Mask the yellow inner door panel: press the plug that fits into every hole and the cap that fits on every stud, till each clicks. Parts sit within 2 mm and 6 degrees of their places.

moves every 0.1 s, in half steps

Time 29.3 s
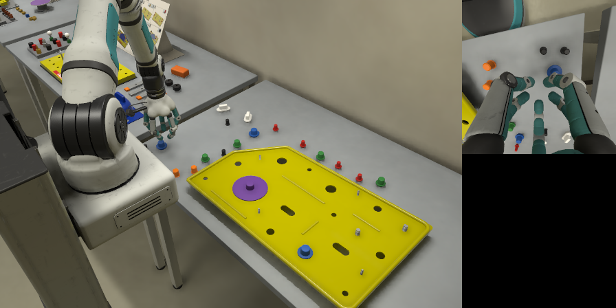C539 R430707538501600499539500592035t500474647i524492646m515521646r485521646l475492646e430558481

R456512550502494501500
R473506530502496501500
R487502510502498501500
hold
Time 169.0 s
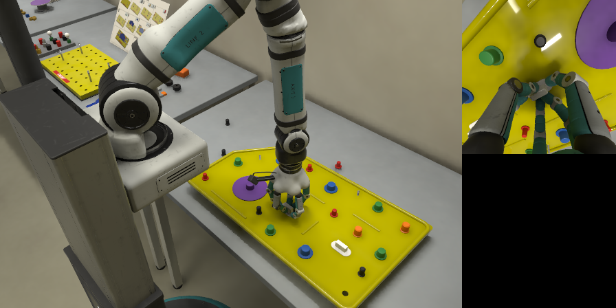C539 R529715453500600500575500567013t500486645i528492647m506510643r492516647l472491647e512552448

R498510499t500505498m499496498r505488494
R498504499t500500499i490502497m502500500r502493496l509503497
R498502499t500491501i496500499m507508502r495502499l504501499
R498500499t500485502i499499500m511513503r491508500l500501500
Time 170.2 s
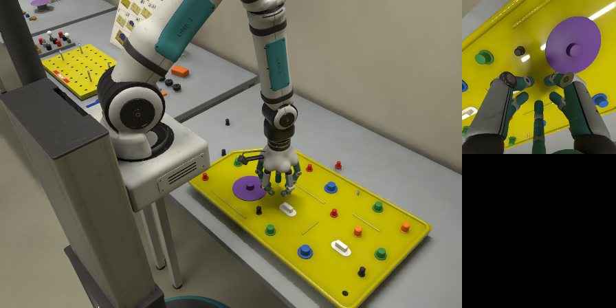C539 R521704466500600500566500575037t500474647i525492647m516522647r484521647l474492647e501543454

R444498589500474500500t500506500i494502500m497496500r504495500l505502500
R444500589500474500500i495502500m497496500r503496500l505502500
R443500588502472501500t500504498i495502498m497496498r503496498l505501498
R443500588502470501500t500501500i498501500m499499500r501498500l502500500
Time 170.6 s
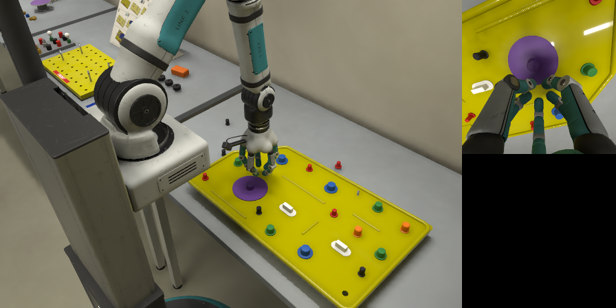C539 R509704485500600499549500587025t500480646i519494646m512517646r488517646l480494646e492543468

R444500589502470501500m499499500l501500500
R444502589502470501500
R443502588502470501500
R444502586502472501500
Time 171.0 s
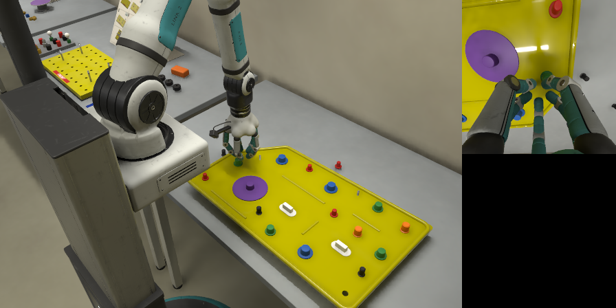C539 R497705505500600499528501596025t500479647i520494647m512517646r487516647l480493646e481544480

R444506586502474501500
R447510586502476501500
R449512580502478501500
R455514569502482501500
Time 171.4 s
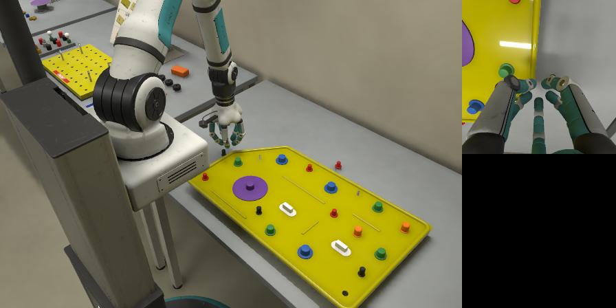C539 R486707522500600499512501599025t500479647i520494647m512517646r487516647l480493646e472548490

R466512550502488501500
R479506532503494500500
R491502514
hold
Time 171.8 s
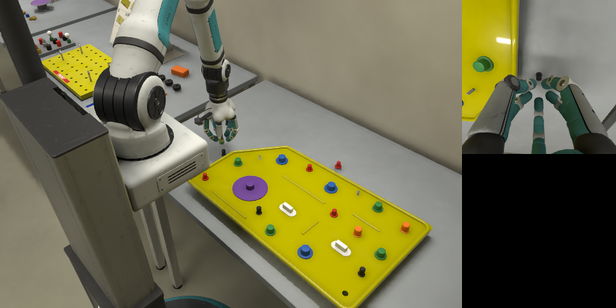C539 R481709530500600500507500600025t500479647i520494647m512517646r487516647l480493646e468551495

hold
hold
hold
hold
R500516497
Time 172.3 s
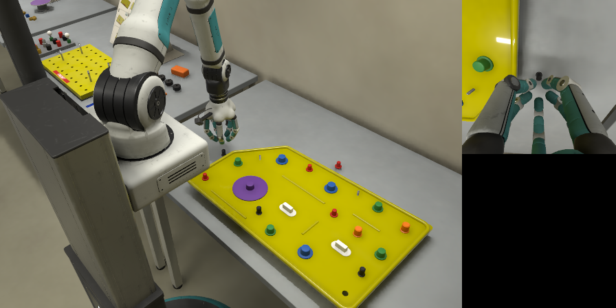C539 R481709530500600500507500600025t500479647i520494647m512517646r487516647l480493646e468551495

R500538497
R500556497
R500560497t500503499i497501499m499499500r502498499l501501500
R500548497t500506499i494502499m497496500r504495499l504502500
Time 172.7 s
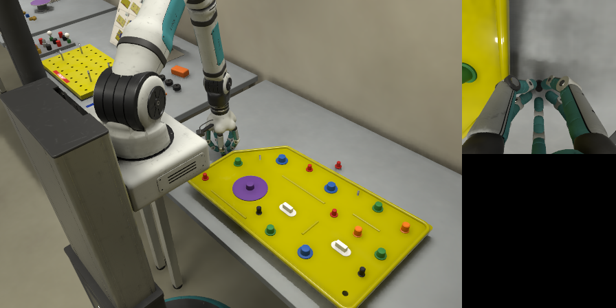C539 R481720530500600500507500600024t500480647i519494647m512516646r488516647l480494646e470560500

R500530497
R500512497t500504500i495501500m497496500r503496500l505501500
R500502497t500504500i496501500m497496500r503496500l505501500
Rm498496500l505501500
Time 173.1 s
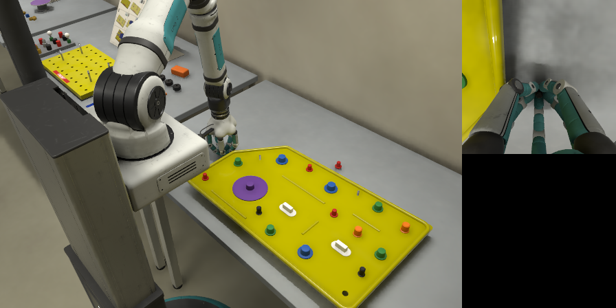C539 R481724530500600500507500600012t500486647i513496647m508512647r492511647l486495647e471564502

Rt500502498i495502497m497496497r503496497l505502497
R500496497t500507495i488504492m493490492r508490492l511504492
R500478497t500513492i482506487m489485487r512485487l517506488
R500456497i482506487r512485487
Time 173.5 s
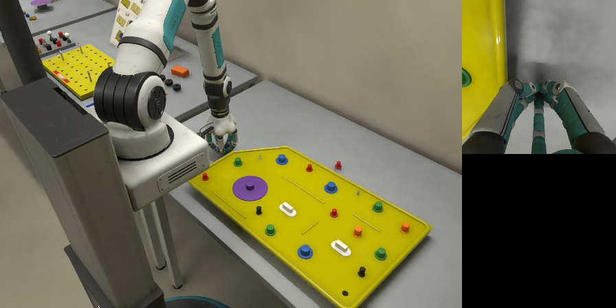C539 R481723530500600500507500600008t500488645i511496645m507509645r493510646l489496645e471562501

R504426495500504500500t500512493i483506488r511485488l516505489
R513408487500508500500
R539416472500514500500m491486490r510484488
R563436456499520502500
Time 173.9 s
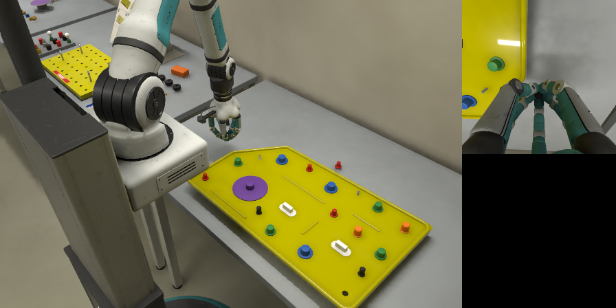C539 R487704526500600500515500599007t500488645i510496645m506509645r493510645l489496645e470549491

R579464446499524502500
R586486441500524500500
R583496441498520499500
R576498446498516499500
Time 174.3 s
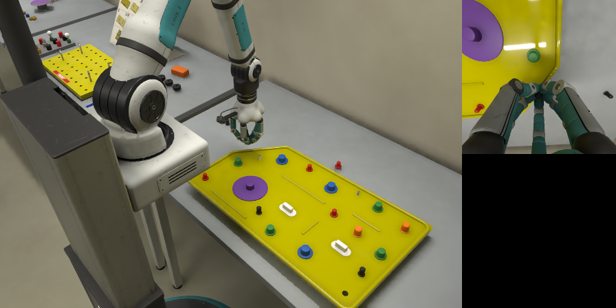C539 R505701514500600500531500595007t500488645i510496645m506509645r493510645l489496645e480545482

R557500459500512500500
R537500471500508500500
R517498486
hold
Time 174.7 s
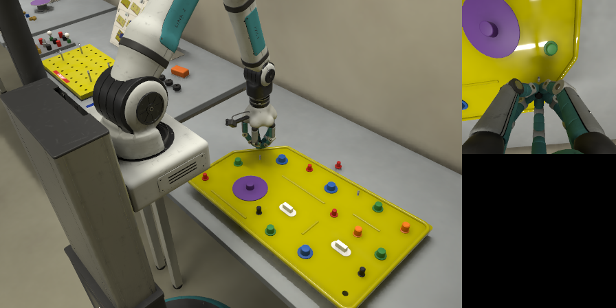C539 R512701509499600500535500594007t500488645i510496645m506509645r493510645l489496645e486545478

R500498497500500497500
hold
hold
R500510497i484507489m492486490r510484488l516504490
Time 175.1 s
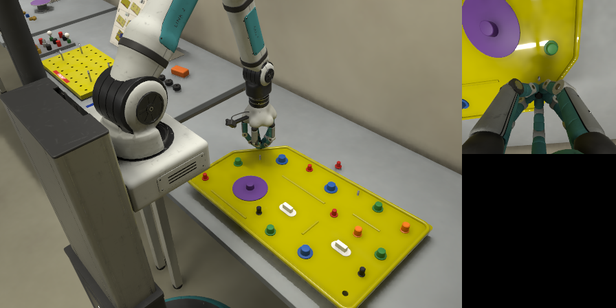C539 R512702509500600500535500594007t500488645i510496645m506509645r493510645l489496645e486545478

R498522499
R498528499
R501528498
R500524497
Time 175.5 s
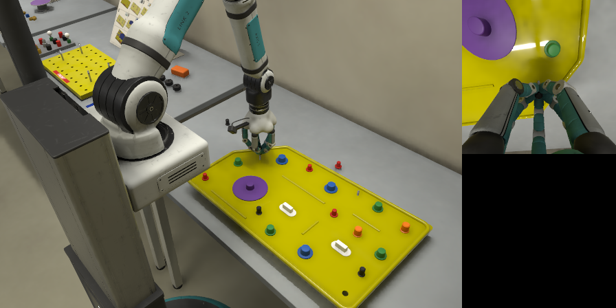C539 R512708510500600500535500594007t500488645i511496645m506509645r493509645l489496645e488549481

R500520497
R500520497t500513492r510483487l515505490
R500520497
R500520497
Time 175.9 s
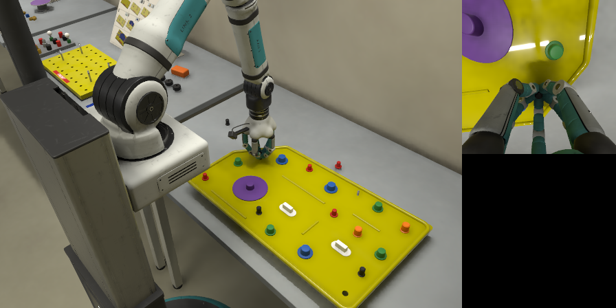C539 R512713510500600500535500594007t500488645i511496645m506509645r492509645l489496645e490553483

R500518497
R500516497
R500516497
hold
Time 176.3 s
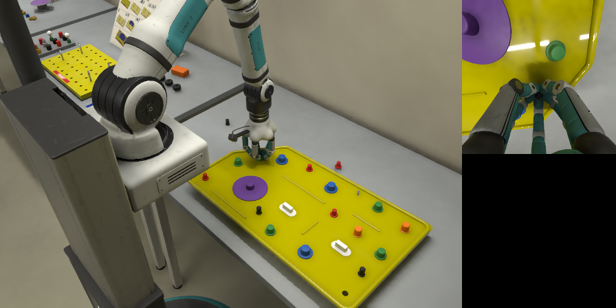C539 R512714510501600500535500594007t500488645i510496645m506509645r492509645l489496645e491555485

R500514497t500512493i483506488m490486489r512486488l516506489
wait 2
R500506497t500506497i491503495m495492495r505492495l509503495
R500500497t500499500i500500501m500499500r499499500l501500500
R500500497m501500500r499500500l500499500
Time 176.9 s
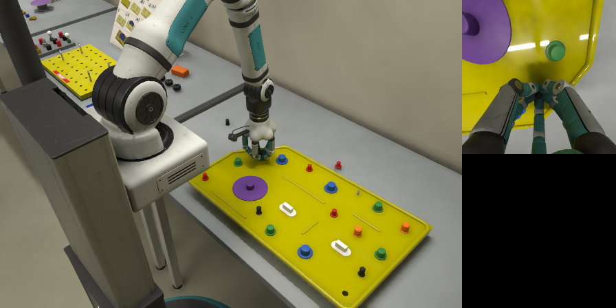C539 R512714510500600500535500594009t500487645i511495645m506510645r493510645l488496645e491555484

R500496497i499500500m500499500r500499500l501500500
R500478497i499501498m500500499r500499499l501501499
R496460502t500501499i500500498r500500499l500500499
R483452533t500497499i503499498m502503499r498503499l497499499
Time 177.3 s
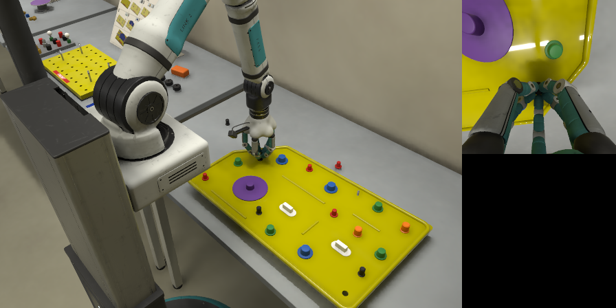C539 R512710510500600500535500594010t500486645i512495645m507510645r492510645l487495645e489552483

R470456567i504499500
R462474589t500495501i505499501m503505501r497504501l496499501
R459492596i504499502m503504502r498504502l496499502
R458500598i503499502
